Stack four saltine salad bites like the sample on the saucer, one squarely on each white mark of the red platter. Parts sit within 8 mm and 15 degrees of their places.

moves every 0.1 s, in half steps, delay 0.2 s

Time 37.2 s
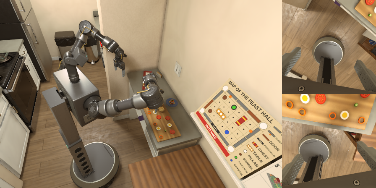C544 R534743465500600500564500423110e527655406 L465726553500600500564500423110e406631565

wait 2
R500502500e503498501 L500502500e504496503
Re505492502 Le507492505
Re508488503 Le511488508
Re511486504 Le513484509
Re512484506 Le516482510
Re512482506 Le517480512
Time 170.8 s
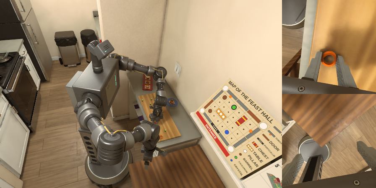C544 R526743361500600500481500402110e483646327 L549799468500600500596500529030e552701521

L494476598
L493486614500496500500
L493494619e486484613
L493500619e478486615
L489500616501498502500e470490612
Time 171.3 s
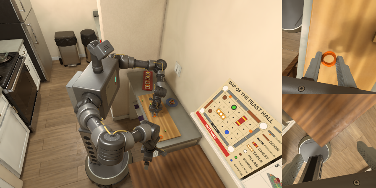C544 R526743361500600500481500402110e483646327 L548791487501600500595500530030e553695542

L491500615e462488614
L491500615500498500500
L491500615500496500500
L492500617
L494500616
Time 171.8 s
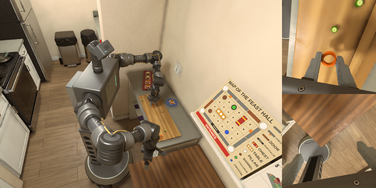C544 R526743361500600500481500402110e483646327 L546791515500600500595500532030e544692571

L492500617501498502500
L492500617
L493500614500496500500e420484578
L493500614e423482566
L492500617502498499500
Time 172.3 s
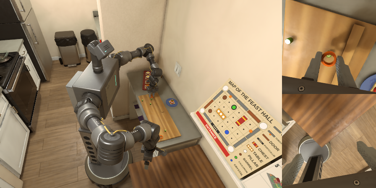C544 R526743361500600500481500402110e483646327 L544791549499600500594501534030e525689597

L492500617502498499500
L491500615500496500500
L492500617
L493500614500498500500
L493500614502498499500
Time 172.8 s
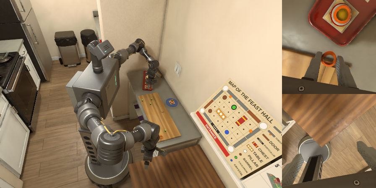C544 R526743361500600500481500402110e483646327 L542791579500600500593500537030e504686612

L493500614502498499500
L492500617500496500500
L491500615
L491500611502498499500
L493498605502498499500
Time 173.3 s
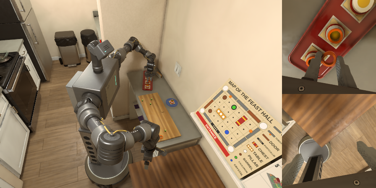C544 R526743361500600500481500402110e483646327 L540791610500600499592500539030e491685618

L496498588
L496500571500498500500
L497500544
L498500519503498501500
hold
